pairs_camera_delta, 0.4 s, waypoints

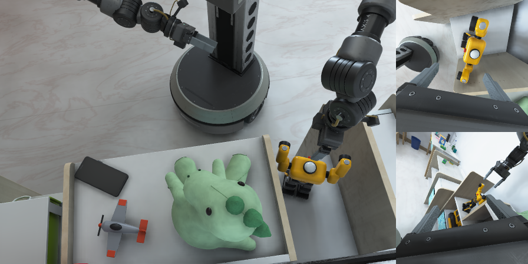R 43 -271 1111, 91 42 3, -13 35 -93, 110. L 331 17 962, -4 37 93, -27 89 -36, 104. Camera 1280, -8 -39 -92

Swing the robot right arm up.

R: position x=+0 y=+0 z=+0 | L: position x=+0 y=+1 z=-1
